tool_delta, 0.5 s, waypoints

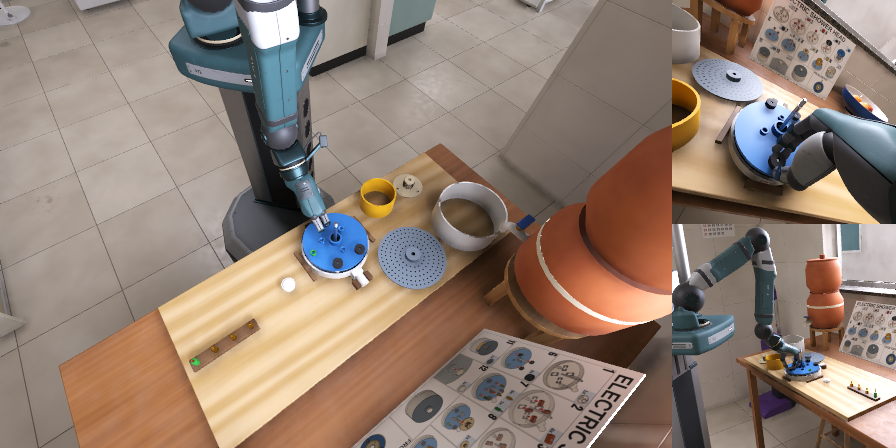R -27 677 421, 16 99 5, 32 0 -95, 14, tips 8 31 123, 24 59 125, 8 61 125. Base. Camera 748, 1 86 52, 100 -2 0

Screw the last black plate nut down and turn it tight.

R499499500492525530486t517529488i496484493m498484493 B500500500
